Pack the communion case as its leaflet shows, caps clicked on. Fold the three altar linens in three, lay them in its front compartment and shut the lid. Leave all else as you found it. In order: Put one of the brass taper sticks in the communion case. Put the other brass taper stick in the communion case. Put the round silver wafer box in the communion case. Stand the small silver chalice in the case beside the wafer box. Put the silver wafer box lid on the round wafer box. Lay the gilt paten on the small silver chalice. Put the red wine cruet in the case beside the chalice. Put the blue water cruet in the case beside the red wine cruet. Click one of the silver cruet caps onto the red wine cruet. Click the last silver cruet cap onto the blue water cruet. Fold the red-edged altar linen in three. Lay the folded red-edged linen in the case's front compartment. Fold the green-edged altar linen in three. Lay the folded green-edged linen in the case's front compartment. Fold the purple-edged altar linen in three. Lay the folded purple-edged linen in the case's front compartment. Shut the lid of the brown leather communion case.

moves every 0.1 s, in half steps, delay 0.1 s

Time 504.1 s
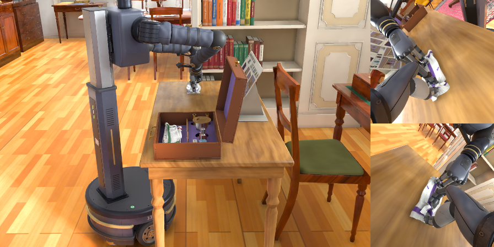C523 R511681815500600503500497600040t515519625i524574625m506574625r490541566l479539559e538592726 L511682845500600500500500600001t515466625i524451625m507449625r490457556l478458551e439623858

R502500500
Re500496502
hold
hold
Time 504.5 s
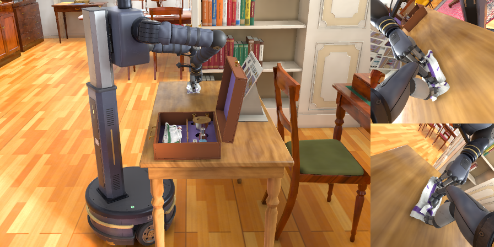C523 R511681815500600503500497600040t515519625i524574625m506574625r490541566l479539559e538591726 L511682845500600500500500600001t515466625i524451625m507449625r490457556l478458551e439622858

R500502500
R500508500
R498514500
R498514502
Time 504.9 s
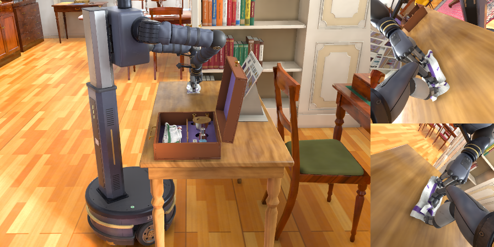C523 R511683815500600503500497600040t515519625i524574625m506574625r490541566l479539559e538593726 L511682845500600500500500600001t515466625i524451625m507449625r490457556l478458551e439623858

R500510502
hold
Rt500502500
R500508500t500502499
hold
